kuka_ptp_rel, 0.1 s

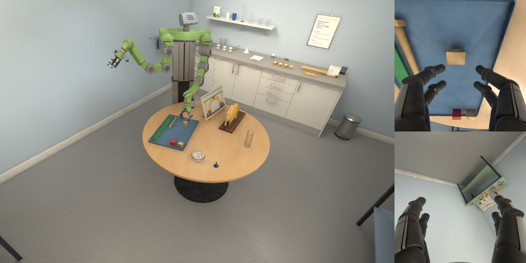R joints 70 8 74 70 129 137 68, 267 -714 564, 24 -66 -71, 94 -3 34, 126, tips 18 -74 147, 18 74 147, -18 74 147, -18 -74 147. L joints -30 8 28 57 30 -99 -57, 519 -52 95, 16 -8 -98, 46 89 1, 57, tips 18 36 147, 18 -36 146, -18 -37 147, -18 36 147. Torso joints 809. Base. Camera 2306 -318 1332, -77 17 -61, 17 98 6

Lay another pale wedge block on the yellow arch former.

L: PTP_REL {A1 -0.25, A2 0.34, A3 -0.34, A4 -0.40, A5 -0.28, A6 0.55, A7 0.02}
L: GRIP(57.5)
